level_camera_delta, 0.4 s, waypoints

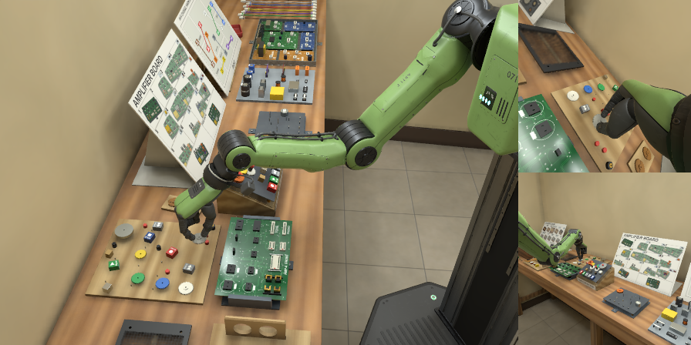R -155 815 764, 0 100 0, -95 0 -32, 5, tips 15 33 124, 16 61 125, 7 44 64, -10 43 57. Base. Camera 894, -1 64 77, 100 2 0

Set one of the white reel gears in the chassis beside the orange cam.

R570461526500499500496t501511497i502489497m500500500r500501499 B500500500
